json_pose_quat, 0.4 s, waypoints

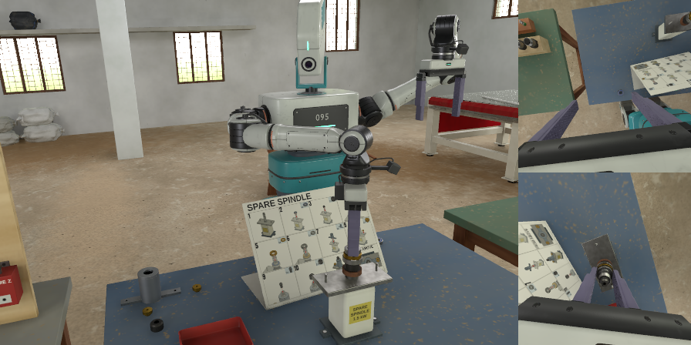R 589 -146 232, 0 0 -100, 87 -50 0, 37. L 341 300 478, 0 0 -100, 0 -100 0, 128. Base. Camera 1352 -633 689, -91 31 -29, 33 94 -4
{"right": {"position": [0.589, -0.146, 0.232], "rotation": [0.000, -0.866, -0.500, -0.001], "gripper": 0.037}, "left": {"position": [0.341, 0.300, 0.478], "rotation": [0.000, 1.000, 0.000, 0.000], "gripper": 0.128}, "base": [0.000, 0.000, 0.000]}

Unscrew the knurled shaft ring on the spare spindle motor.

{"right": {"position": [0.588, -0.147, 0.232], "rotation": [0.000, -0.536, -0.844, 0.003], "gripper": 0.027}}
